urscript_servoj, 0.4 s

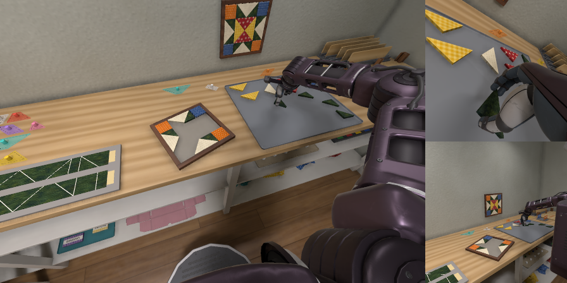R joints 102 59 -122 72 68 -49 62, 588 -452 81, 0 -1 -100, 81 -58 1, 43, tips 12 10 105, 20 67 105, 5 66 105, -8 34 53, -18 33 48. Torso joints 622. Base. Head -17 52. Camera 123 -26 516, 59 -18 -78, -29 -96 0
servoj([1.7765, 1.0278, -2.1222, 1.2517, 1.1889, -0.8586, 1.0902])
rq_move(118)
set_thumb([0.012, 0.010, 0.105])
set_index([0.020, 0.067, 0.105])
set_middle([0.005, 0.066, 0.105])
set_ring([-0.008, 0.034, 0.053])
set_little([-0.018, 0.033, 0.048])
set_torso([0.622])
set_base([0.000, 0.000, 0.0000])
set_head([-0.2991, 0.8999])

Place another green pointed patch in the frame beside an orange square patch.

servoj([1.7685, 0.9632, -2.0767, 1.4381, 1.1353, -0.8571, 1.0805])
rq_move(164)
set_thumb([0.012, 0.013, 0.104])
set_index([0.019, 0.066, 0.105])
set_middle([0.005, 0.064, 0.105])
